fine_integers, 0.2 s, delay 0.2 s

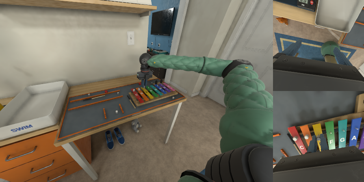R 700 -351 842, 0 0 -100, 0 -100 0, 13. L 590 484 1071, 0 0 -100, 0 -100 0, 110. Base. Head -24 34. Camera 140 -35 1224, 76 -33 -56, -40 -92 0
69987,-35058,84226,-31385,-44,37,1283,58999,48419,107107,31409,7,-24,11000,0,0,0,-4142,5897

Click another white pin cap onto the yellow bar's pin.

70043,-35091,84040,-31402,-42,-7,0,59013,48469,107071,31415,7,-16,11000,4,-7,-2,-4139,5898
